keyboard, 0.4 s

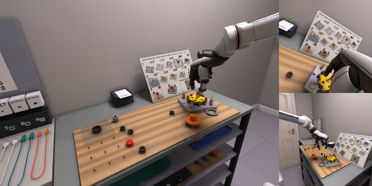R 264 310 674, -7 100 5, -18 -6 98, 27, tips 22 33 177, 22 100 178, 9 61 105, -14 57 94, -30 56 84. Base. Camera 1257, -3 42 91, 100 8 0

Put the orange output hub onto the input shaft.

> a27 f27 s64 i1 q16 l2 x9 thumb 0 11 -2 index 0 -11 -1 middle 0 1 -3 ring 0 0 -2 little 0 0 -2
